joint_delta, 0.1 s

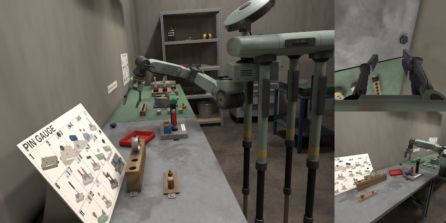R joints 68 103 -71 102 -92 91 -58, 773 -147 143, 38 -10 -92, 92 9 37, 62. Torso joints 605. Base. Camera 451 1287 446, 8 -97 -25, -100 -6 -7

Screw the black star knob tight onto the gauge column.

R377504444298560563420500 B500500500
